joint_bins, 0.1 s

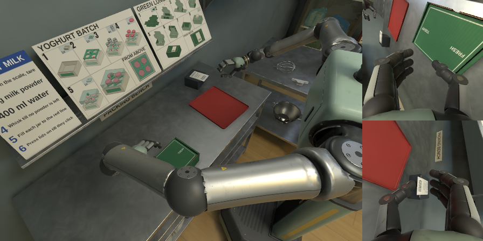R joints 72 87 -111 89 13 36 85, 564 -452 150, 69 63 -36, 41 8 91, 30, tips 0 -24 144, 23 23 146, 0 23 146, -23 23 147. L joints 96 41 -122 59 -48 64 44, 619 256 165, -12 -74 -67, -23 67 -70, 39, tips 0 29 145, 23 -28 146, 0 -28 146, -23 -28 147. Torso joints 762. Base. Camera 283 579 886, 33 -57 -76, -88 -47 -4

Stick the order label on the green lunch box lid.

127 119 130 118 126 129 133 61 128 128 128 128 128 128 128 128 128 128 128 128 128 127 128 127 128 129 128 80 128 128 128 128 128 128 128 128 128 128 128 128 128 128 128 128
